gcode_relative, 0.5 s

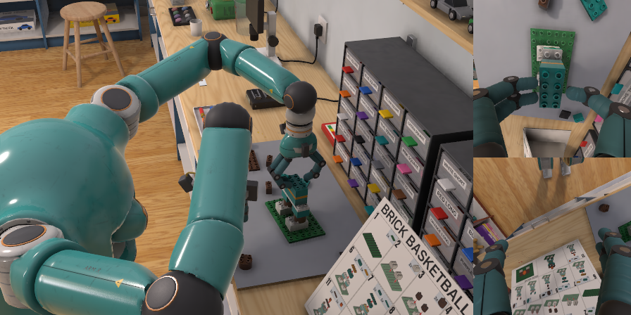R 367 -102 278, 0 1 -100, 9 100 1, 126, tips 0 -75 146, 12 74 147, -12 74 147. L 489 284 120, 2 0 -100, 91 42 2, 35, tips 0 26 128, 12 -26 129, -12 -26 129. Base. Camera 446 -827 955, -8 82 -57, 100 9 -1

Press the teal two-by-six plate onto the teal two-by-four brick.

T2 G91 G1 X-4.1 Y91.6 Z6.3 A0.0 B0.4 C22.9 S37.4
T2 M100 (thumb) 0.0 0.8 1.0
T2 M100 (index) 0.0 -0.1 1.1
T2 M100 (middle) 0.0 -0.1 1.1
